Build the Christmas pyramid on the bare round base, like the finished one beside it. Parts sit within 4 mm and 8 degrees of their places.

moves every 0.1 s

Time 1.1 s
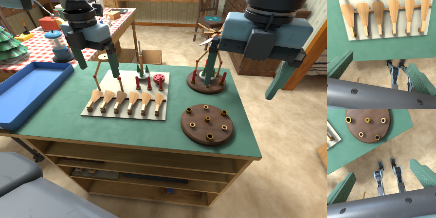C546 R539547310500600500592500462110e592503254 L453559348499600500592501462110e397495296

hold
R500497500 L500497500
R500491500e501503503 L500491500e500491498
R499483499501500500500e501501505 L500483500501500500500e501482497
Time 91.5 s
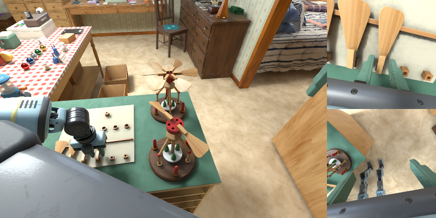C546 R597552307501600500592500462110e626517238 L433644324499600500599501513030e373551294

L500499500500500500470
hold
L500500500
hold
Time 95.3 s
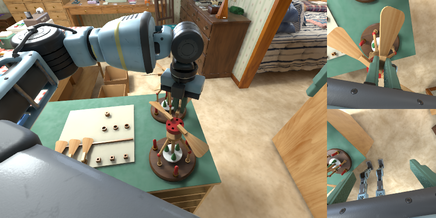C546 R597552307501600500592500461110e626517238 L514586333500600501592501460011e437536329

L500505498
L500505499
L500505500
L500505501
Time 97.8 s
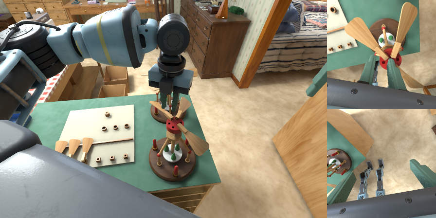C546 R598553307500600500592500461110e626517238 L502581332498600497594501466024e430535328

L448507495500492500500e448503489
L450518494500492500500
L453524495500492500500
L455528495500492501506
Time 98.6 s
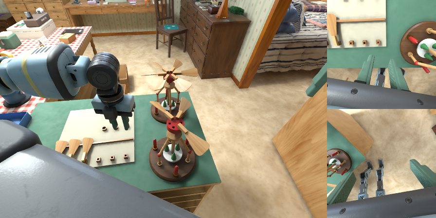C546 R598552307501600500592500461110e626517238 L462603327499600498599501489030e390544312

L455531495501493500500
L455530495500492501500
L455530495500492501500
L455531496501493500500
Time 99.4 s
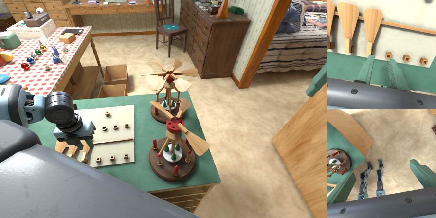C546 R598553307501600500592500461110e626517238 L427628324499600500600501509030e367546284

L475525498500496501500
L485520498500498501500
L493515499
L497509500500499500500
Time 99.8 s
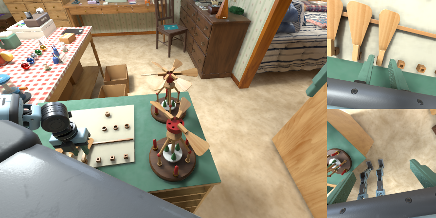C546 R598553307501600500592500461110e626517238 L419637323499600500599501513030e365546282

L499504500
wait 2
L500500500
L500501500
L500505500
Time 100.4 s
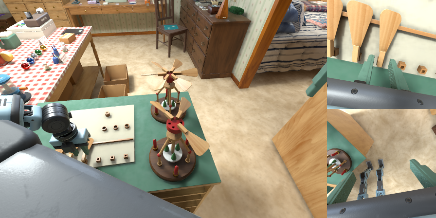C546 R598553307501600500592500461110e626517238 L419638323499600500599501514030e365546282

L501509499
L501511499
L500512500
L500509501
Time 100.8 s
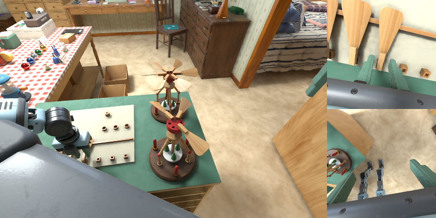C546 R598553307501600500592500461110e626517238 L419643323499600500599501513030e366547284

L500506500
hold
hold
L500500500500500500470
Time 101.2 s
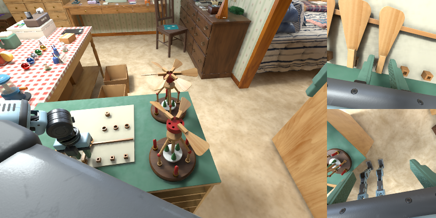C546 R598553307501600500592500461110e626517238 L419644323499600500599501513030e367548285

hold
hold
hold
hold
hold
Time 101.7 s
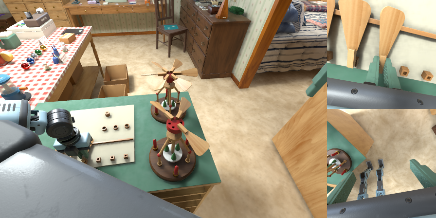C546 R598553307501600500592500461110e626517238 L419644323499600500599501513011e367548285

L500494500
L500486500
L502479500500503500500
L506474501500507500500
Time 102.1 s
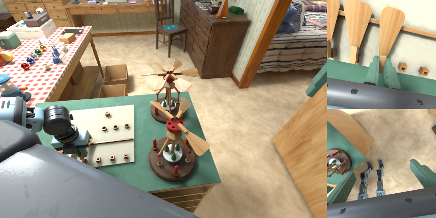C546 R598553307501600500592500461110e626517238 L419640322499600500599501513011e366546283

L514472501500517500500
L522473501500526500500
L528476501500533500500
L531478501500536500500
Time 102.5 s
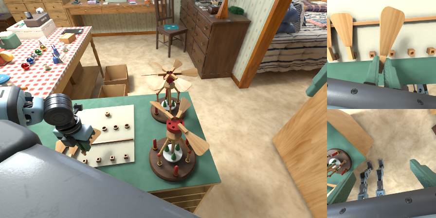C546 R598553307501600500592500461110e626517238 L428627323499600500597501477011e367546285

L532479501500538500500
L532479500500538500500e513500522
L532480499500538500500
L532479500500538500500
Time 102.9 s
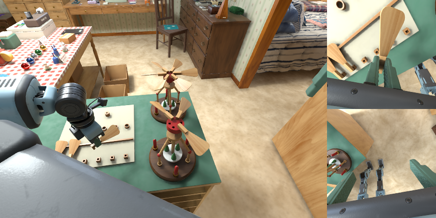C546 R598553307501600500592500461110e626517238 L441618323499600501570502429011e372546294

L532480499499539500500
L532480499499539499500
L532480499500538499500e522494524
L532479499500538500500
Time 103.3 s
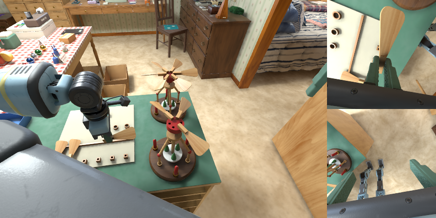C546 R598552307501600500592500461110e626517238 L455610322500600501520501402011e381546304

L531479498500538500500
L531480497500538500500
L532480497500538500500
L532480497500538500500
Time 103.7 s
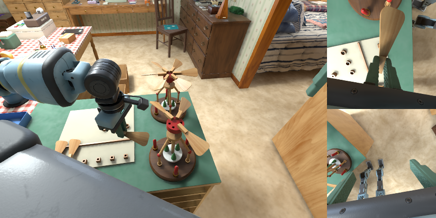C546 R597552307501600500592500461110e626517238 L468601321500600501464500407011e392543314

L532480498500538499500
L531480497500538499500e529489516
L531479496500538500500e531487516
L531479496500538500500e533488515
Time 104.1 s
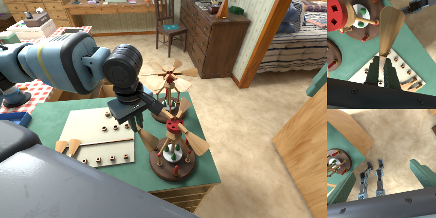C546 R598552307501600500592500461110e626517238 L482592320500600501419500441011e405539321

L532480496500539500500e533491513
L532479496500539500500e533490511
L531480495500538500500e533490509
L530484495500537500500e532493508
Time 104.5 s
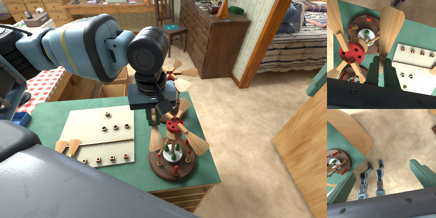C546 R597552307501600500592500462110e626517238 L494584318499600500401500487011e419535326

L528487496500534499500e529495506
L524494496500530500500e525499505
L516504497500521500500e517503503
L509513498500511499500
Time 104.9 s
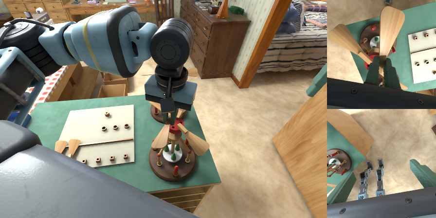C546 R597552307501600500592500461110e626517238 L505580316499600500407499536011e430533328

L504514499500505499500
L501511500
L500505500
hold
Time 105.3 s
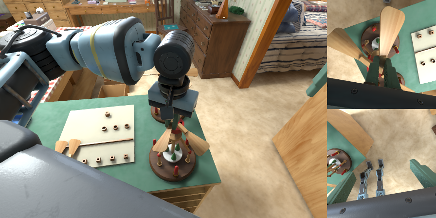C546 R597552307501600500592500461110e626517238 L506585316500600500409500541011e431536328

hold
hold
L500503501
L501505502500501500500
L501506502
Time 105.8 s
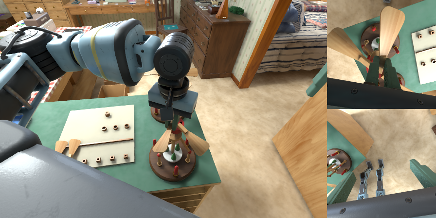C546 R597552307501600500592500461110e626517238 L507586316500600500409500541011e431537328

L501506501
L500505500
L500504499
L499504499
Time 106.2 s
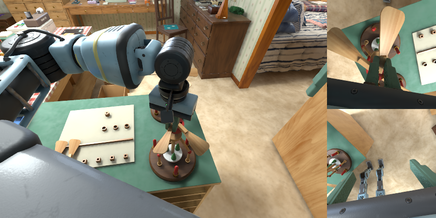C546 R597552307501600500592500461110e626517238 L507588317500600500409500541011e431538329

L499505500
L500503500
hold
hold
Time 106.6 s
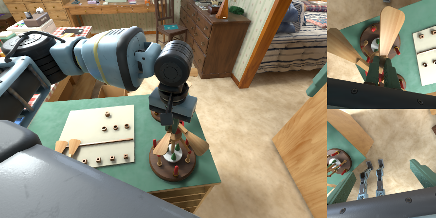C546 R597552307501600500592500461110e626517238 L507589316500600500409500541011e431539329

hold
L500503499501500500500
L499505499502500499500
L499506499503500499500
L499504499503500499500
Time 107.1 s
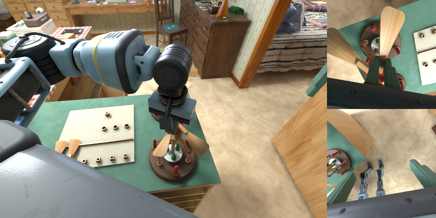C546 R597552307501600500592500461110e626517238 L506591316501600502409500541011e430539329

L500503499
L500502500501500499513
hold
L499500500500500500500
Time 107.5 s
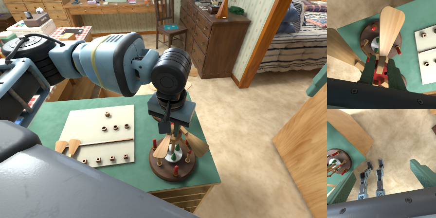C546 R597552307501600500592500461110e626517238 L506592316502600505409500541024e430540328

hold
L500498500
L500493500
L500486500500499500500
